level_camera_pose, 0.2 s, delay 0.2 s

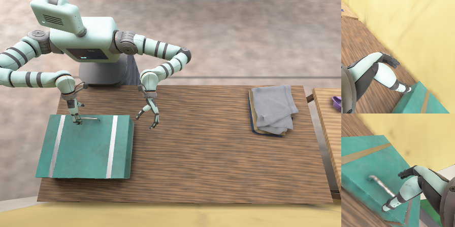R -477 908 317, 0 100 -2, 2 -2 -100, 81, tips 13 -10 103, 18 88 105, 4 90 105. L -129 823 245, -58 35 -74, -82 -24 52, 63, tips 13 -2 105, 18 -77 105, 3 -78 105. Base. Camera 1135, -1 94 33, 100 1 0
R381727329500600498502498400081t500500500i500500500m500500500 L468706311442535426418476552063t500500500i500500500m500500500 B500500500

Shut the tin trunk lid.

R375719334500600493505493400081
